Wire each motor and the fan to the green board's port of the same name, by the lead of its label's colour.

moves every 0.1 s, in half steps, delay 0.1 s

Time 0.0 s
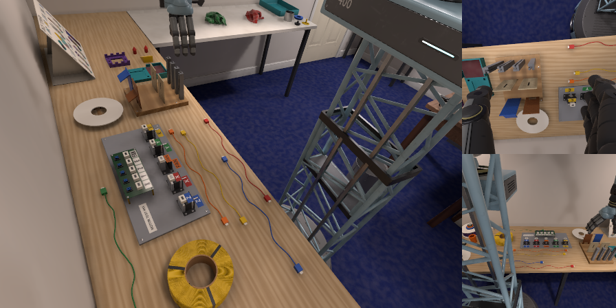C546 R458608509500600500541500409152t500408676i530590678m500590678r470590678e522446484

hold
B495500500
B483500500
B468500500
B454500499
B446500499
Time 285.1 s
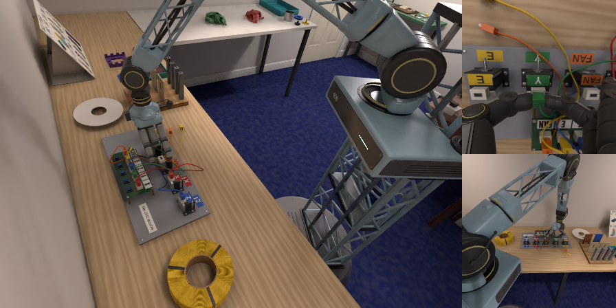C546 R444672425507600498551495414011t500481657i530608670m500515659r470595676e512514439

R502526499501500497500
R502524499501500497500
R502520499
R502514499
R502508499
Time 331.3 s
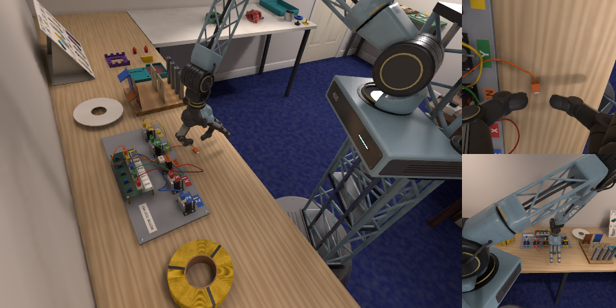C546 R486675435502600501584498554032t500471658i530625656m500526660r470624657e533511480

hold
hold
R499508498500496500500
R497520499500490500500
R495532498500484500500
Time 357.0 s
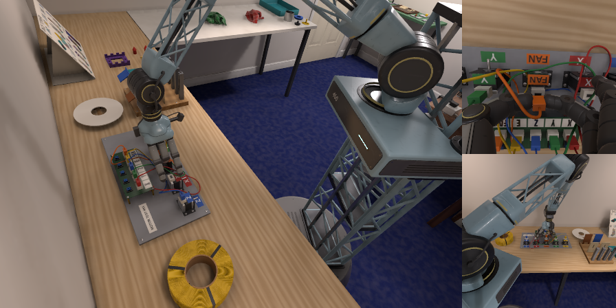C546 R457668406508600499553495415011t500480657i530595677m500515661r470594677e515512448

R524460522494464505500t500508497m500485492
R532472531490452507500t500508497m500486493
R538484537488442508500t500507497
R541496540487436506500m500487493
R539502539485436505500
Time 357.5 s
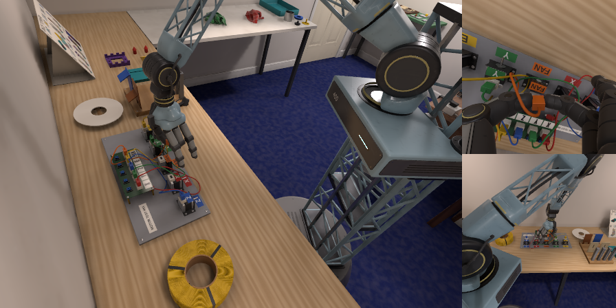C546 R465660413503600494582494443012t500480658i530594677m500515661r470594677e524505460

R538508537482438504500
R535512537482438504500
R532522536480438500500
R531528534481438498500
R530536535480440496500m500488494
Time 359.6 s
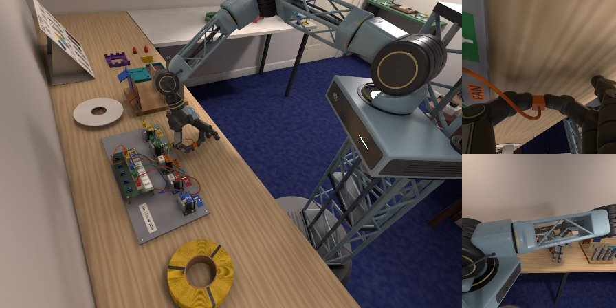C546 R485682433542588477565489575012t500480658i530594677m500515661r470594677e536554500

R500522500500498500500
R500522500
R500522500
R502520504
R503518505
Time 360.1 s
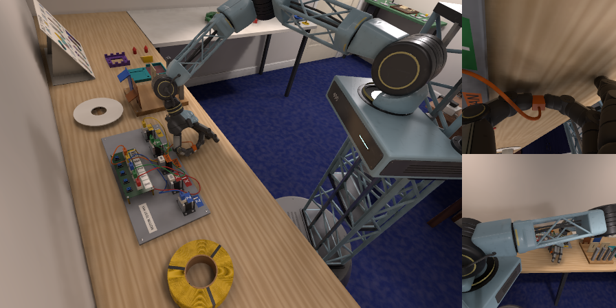C546 R485686433544588480565485575012t500480658i530598675m500515661r470594677e533556497

R503516507
hold
hold
hold
R502506504t500503499i500498501m500494497
R503500501t500501500i500499500m500499500
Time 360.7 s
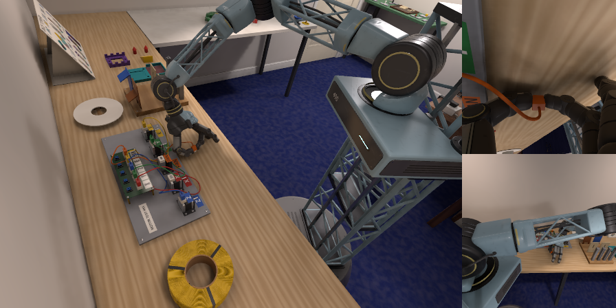C546 R485686433544588481565483574012t500480658i530599675m500515661r470594677e533556496

R502500499t500499500i500500501m500501500
Ri500500501
R500502500t500499499i500499500m500500499
R498498501t500498499i500500499m500500499
R495494504t500495499i500501499m500505499r500502499
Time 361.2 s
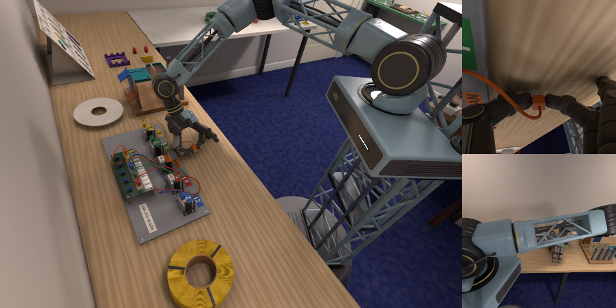C546 R485685433543588479564486575016t500478658i530600674m500517662r470594677e534556497

R493490503t500494500i500507496m500506499r500516492
R495490503t500496500i500515491m500505499r500520489
R496492502t500499500i500519487m500501499r500521487
Rt500502501i500515489r500513490
R500498500t500503501i500510492r500511491
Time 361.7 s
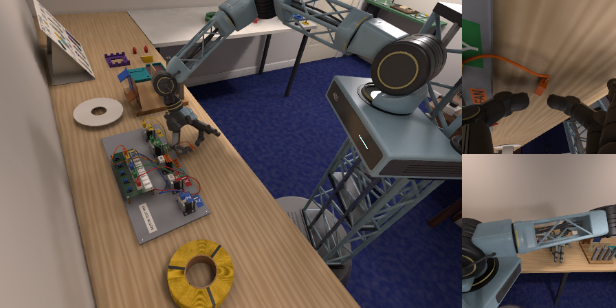C546 R483683434542588477565488575026t500473657i530617664m500522660r470615665e535556499

Rr500508494
Ri500503497
Rr500502498
Ri500501499
R500500500501502502500t500498500m500502500r500502498
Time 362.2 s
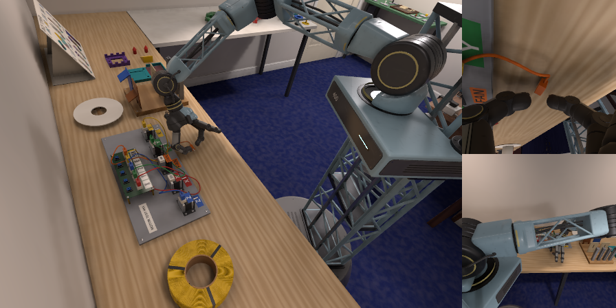C546 R483683434542588477565489576023t500476658i530624657m500522660r470622660e535556499

R501496502503506507500t500496499m500504500r500503497
R500494504510510515500
R502490508518518525500m500502500r500504496
R500488509526526532500t500499500
R501490511530528535500r500503497
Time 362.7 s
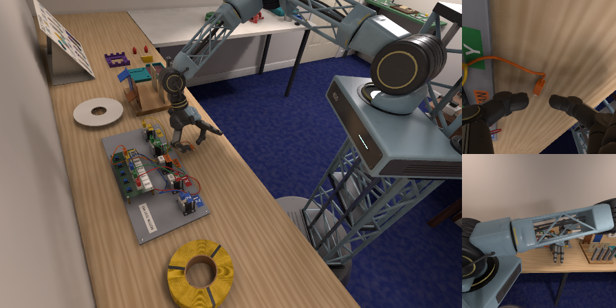C546 R483682435529594482573491567030t500472657i530624657m500526660r470621660e538548500

R502498508529526533500
R501500506524522526500
R500500504517518518500r500503497
R500500504511510510500
R501502502506504504500r500503497
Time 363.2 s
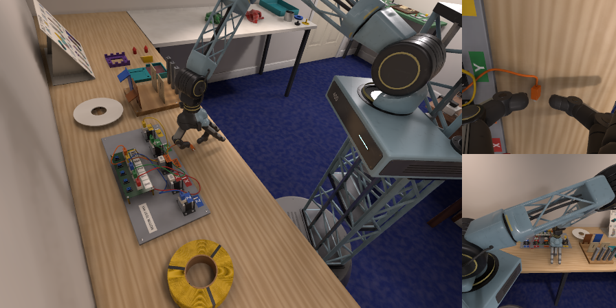C546 R483682437504600500587497550030t500472658i530624657m500526660r470620662e535526491

Rr500503497
R500500500r500503497
Rr500506494
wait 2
R498504501
R496510502
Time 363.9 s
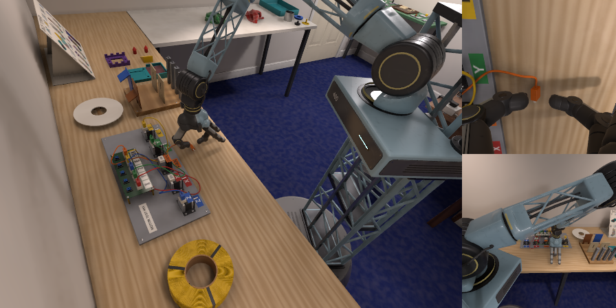C546 R483682437503600501587497549030t500472658i530624657m500526660r470619662e534525489

R495516503
R495520503500498500500
R496522502
R498518501
R498512501
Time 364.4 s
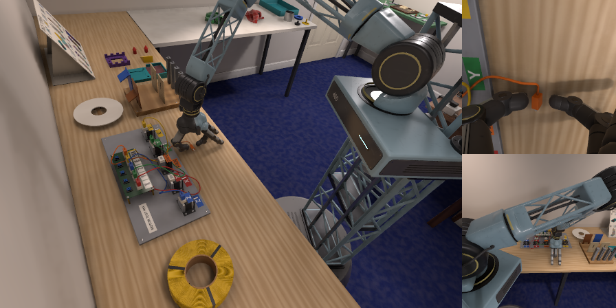C546 R481687438503600501587496550030t500472658i530624657m500526660r470619662e533529489

R500508500
hold
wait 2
Rt500502500m500498500
Rt500505500m500495500
hold
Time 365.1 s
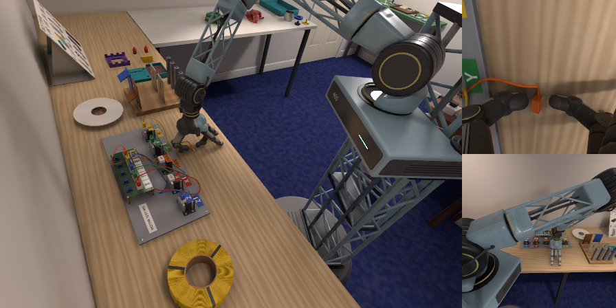C546 R481688438503600501587497550028t500473657i530624657m500525660r470619662e532530489

Rm500495500
Rt500503500m500495500
Rm500495500
Rt500503500m500495500
Rt500504500m500495500
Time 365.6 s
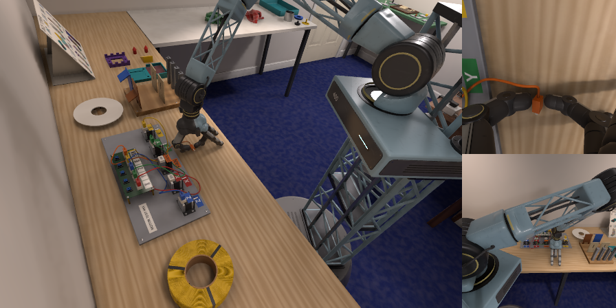C546 R481688438503600501587497550016t500478658i530624657m500517660r470619662e532530489

Rt500504500m500495500
Rt500504500m500495500
Rt500500499m500498499
Rt500501499i500497503m500496497r500504497
R499502498t500502498i500493506m500493495r500499500
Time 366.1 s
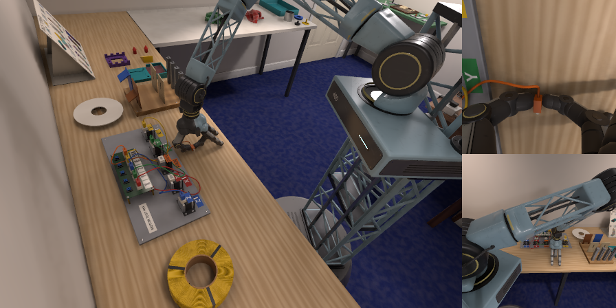C546 R481688438503600501587497550010t500481658i530624657m500514661r470619662e532530489

Rt500503498i500493506r500495504
Rt500504499i500492506m500492496r500492506
Ri500492506r500492506
Ri500492506r500492506
R500500500t500504499i500492505r500492505
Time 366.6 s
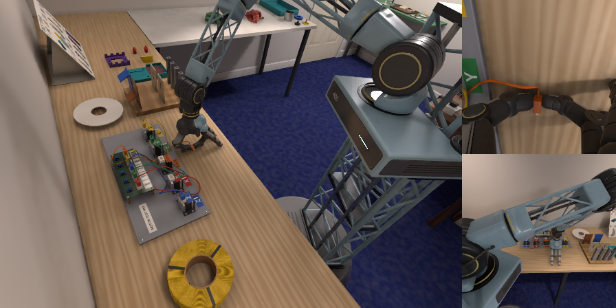C546 R481688438504600502587496550008t500481657i530615665m500512660r470614666e532530489

Ri500492505r500492505
Ri500492505m500492496r500495504
Ri500492505r500492505
hold
Ri500492505r500494504
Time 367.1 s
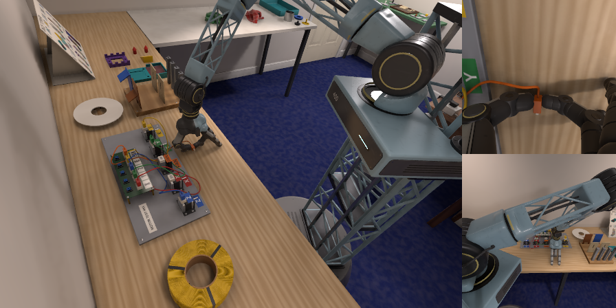C546 R482688438505600502587495550007t500482657i530610668m500512660r470610669e532530489

Ri500492505r500493504
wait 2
R499494498i500492505r500493504
R496480497500500504500t500503499i500492505m500493496r500493504
R493452494506500508500i500493504r500493504e509456491
R486424489511498510500m500494497r500495502e506428471
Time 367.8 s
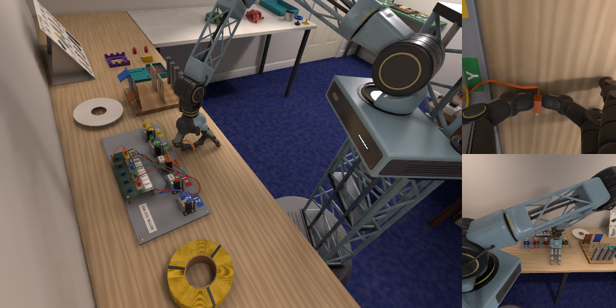C546 R481686438504600503587495550007t500482657i530603673m500512660r470603672e532528488

R478398482522498514500t500502500e496400436
R467386472533498518500i500499500r500497501e485390403
R451388457542496522500r500498501e474404380
R438404448544496523500i500499500r500499500e463436376
R423436435544496523500e447504406
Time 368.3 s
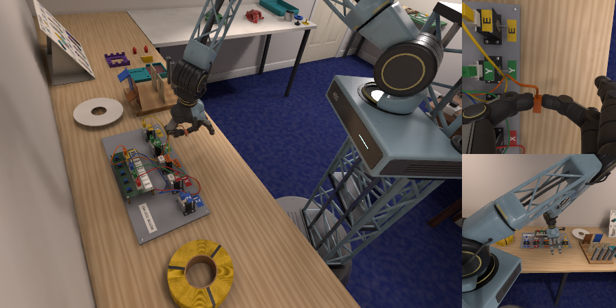C546 R474661433490596525586496551008t500481658i530599675m500513660r470598675e530505470

R411470429542496522500e430570436
R418516435539498521500r500502499e418598426
R432548446535498519500i500501499e421594403
R460562462525496515500e440578416
R482562480516496510500e461566450
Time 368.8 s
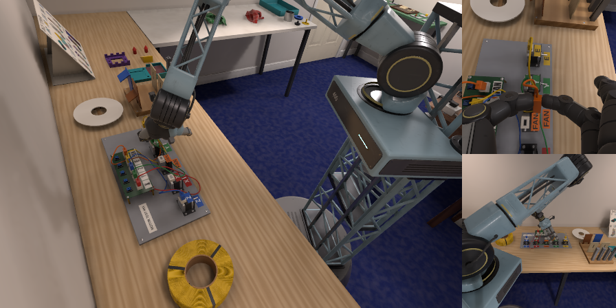C546 R454656418474579555586493551008t500481658i530598675m500513660r470598674e513518449

R495548498e477546475
R498532501
R501514497
hold
R501500502
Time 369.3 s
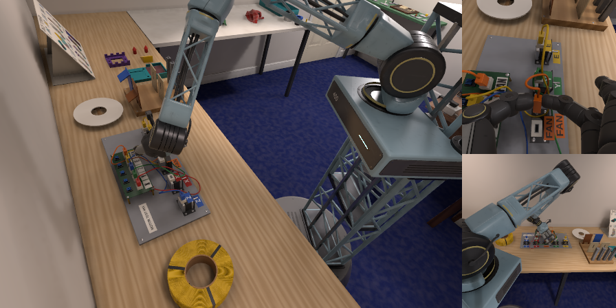C546 R451667416469574560585493552008t500481658i530599674m500513660r470598674e507528441

hold
R499500503
hold
hold
hold
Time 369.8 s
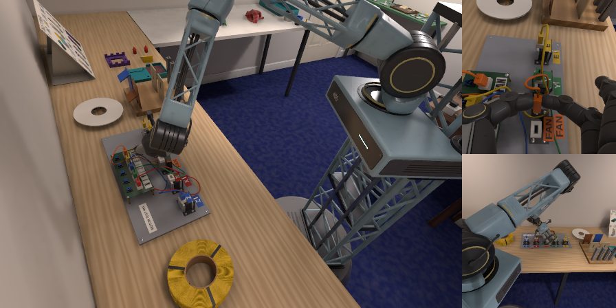C546 R451667416469574560585493552008t500481658i530599674m500513660r470598674e507528442

hold
R499498498
hold
R501500497
hold
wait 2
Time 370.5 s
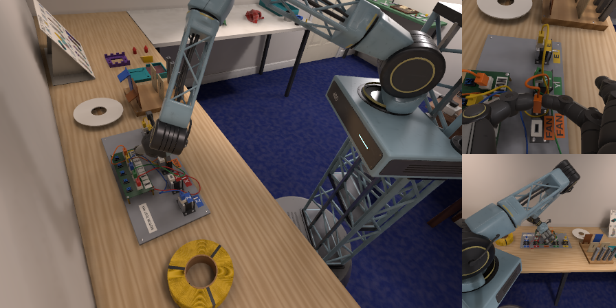C546 R451667416469574560585493552008t500481658i530599674m500513660r470598674e507528441

R500504500
R502510499
R504518498i500499501
R505520496r500499501
R506518495498500501500
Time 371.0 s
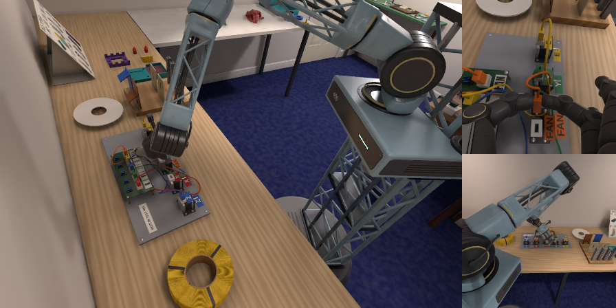C546 R451670415469574560585493552008t500481658i530599674m500513660r470599674e506530441

R506514493495500498500
R506508493485502492500
R506500493478502486500
R504494494475502485500
R502496495478500486500
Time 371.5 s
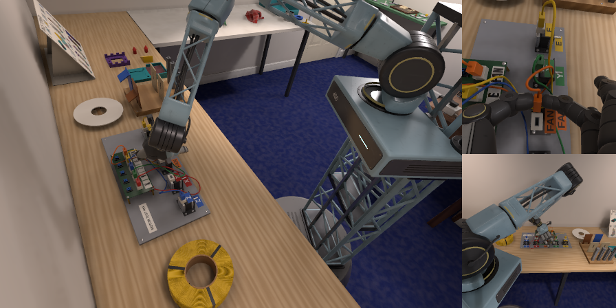C546 R453672413475582552585494552008t500481658i530598675m500512660r470598675e508530445

R501498497485500492500
hold
hold
hold
R498500501
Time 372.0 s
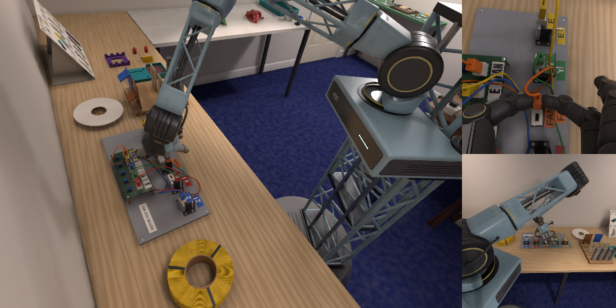C546 R453671413479587544585494552008t500481658i530598675m500512660r470598675e510529452

hold
hold
hold
R502500499
Rt500504498i500499500
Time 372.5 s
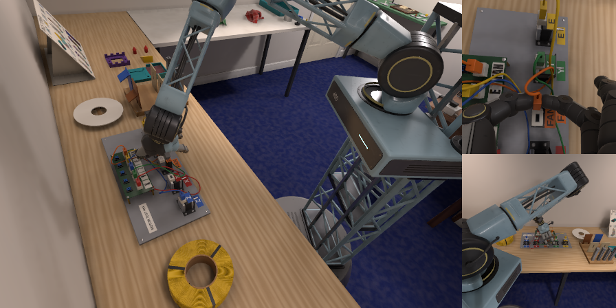C546 R453671413479587544585494552008t500481658i530598675m500512660r470598675e510529452

hold
hold
hold
hold
hold
R501498497491500495500
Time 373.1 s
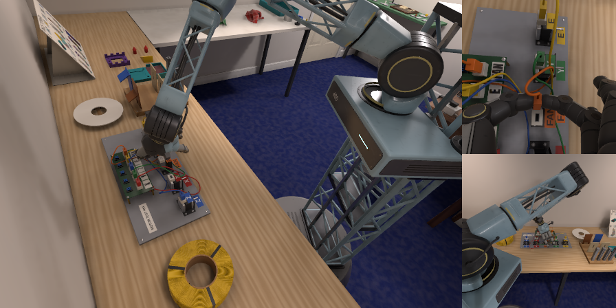C546 R453671413479587544585494552007t500481658i530597675m500512660r470598675e510529452

R503498496481502489500
R505496496472502482500e525510566
R506496495465502477500
R506496495459502473500
R504496494458502476500
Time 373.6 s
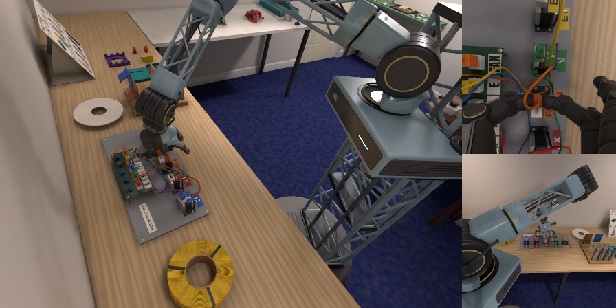C546 R455671411492597525585494552007t500481658i530597675m500512660r470598675e515531463

R504498494462502480500
R503498496473502486500
R501500497485502492500
R502500499
R501500502
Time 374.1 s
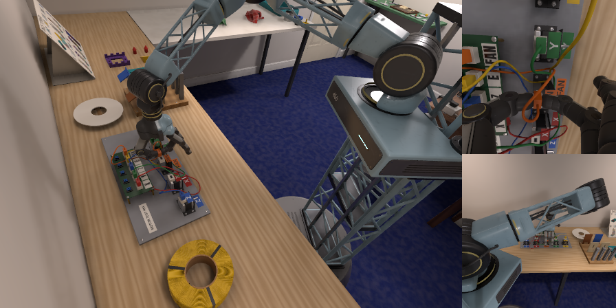C546 R455671409505600501585495552007t500481658i530597675m500512660r470597675e521539478

hold
hold
hold
hold
R501500497
hold
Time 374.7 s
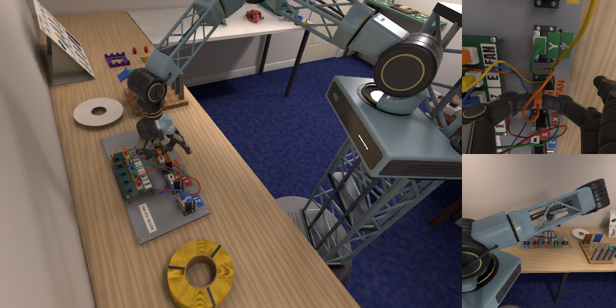C546 R455671410505600501585495552007t500481658i530597675m500512660r470597675e521540479

hold
hold
hold
hold
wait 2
R500496500t500505497m500493496
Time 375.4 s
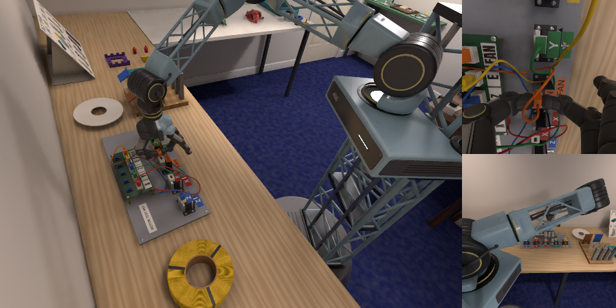C546 R456671409505600501585495552007t500481658i530597675m500512660r470597675e521540478

R500494500t500506497i500499501m500492496r500499500
R501490497i500498501r500498501
R505488496497500499500r500498501
R506490490496500497500
R509494487496500495500
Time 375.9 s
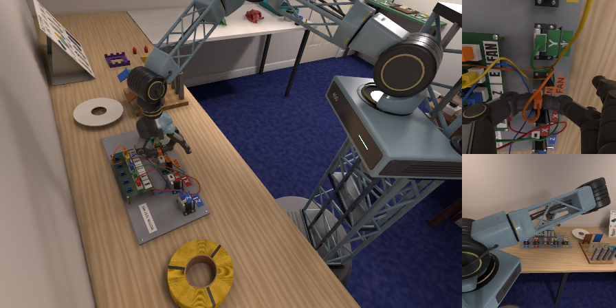C546 R456668409506600500585495552007t500482657i530595676m500512660r470596676e521539479

R508498485
R506500488496500497500
hold
R500500500
R500500500
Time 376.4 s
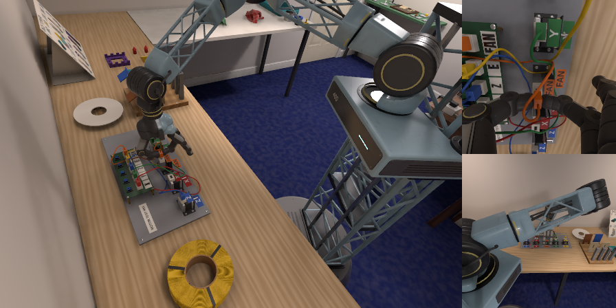C546 R458668406508600497585494552007t500482657i530595676m500512660r470595676e522540479

hold
hold
hold
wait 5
R500500500494500496500t500508496m500488495
R500502500488500493500m500487494
